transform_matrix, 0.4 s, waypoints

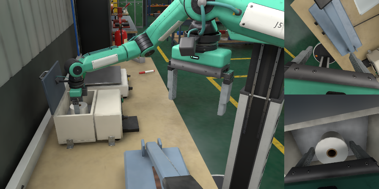R 457 -655 107, 1 -1 -100, -71 -71 0, 103. L 578 -22 400, 0 0 -100, 0 -100 0, 110. Camera 1009 174 634, -70 -57 -43, -63 78 -1
right matrix: 0.706 -0.709 0.005 0.457 -0.708 -0.706 -0.012 -0.655 0.012 0.004 -1.000 0.107; gripper: 0.103
left matrix: 1.000 0.001 -0.003 0.578 0.001 -1.000 0.001 -0.022 -0.003 -0.001 -1.000 0.400; gripper: 0.110

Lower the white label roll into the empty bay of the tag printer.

right matrix: 0.706 -0.709 0.006 0.445 -0.709 -0.706 -0.012 -0.644 0.013 0.004 -1.000 0.214
left matrix: 1.000 0.001 -0.002 0.578 0.001 -1.000 0.000 -0.022 -0.002 0.000 -1.000 0.400
